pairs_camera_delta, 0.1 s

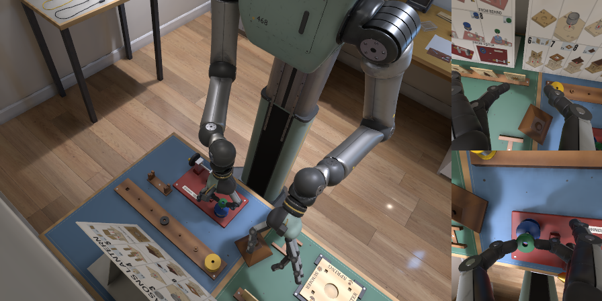R -12 175 1096, -1 72 70, -86 -36 36, 24, tips 0 -23 129, 23 77 145, 0 19 130, -23 77 145. L 101 282 879, -47 86 19, -82 -51 28, 58, tips 0 39 145, 23 -102 129, 0 -37 146, -23 -103 129. Base. Camera 1847, 9 -60 -79

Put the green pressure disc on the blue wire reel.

R: position x=-2 y=+7 z=+3 rotation rx=+0.0 ry=+0.1 rz=-0.3 grip=-15 thumb thumb_x=+0 thumb_y=+16 thumb_z=-10 index index_x=+0 index_y=+0 index_z=+0 middle middle_x=+0 middle_y=-23 middle_z=-14 ring ring_x=+0 ring_y=+0 ring_z=+0 | L: grip=-1 thumb thumb_x=+0 thumb_y=+0 thumb_z=+0 index index_x=+0 index_y=+1 index_z=+1 middle middle_x=+0 middle_y=+0 middle_z=+0 ring ring_x=+0 ring_y=+0 ring_z=+0 | base forward=+0 left=+0 turn_left=+0.0
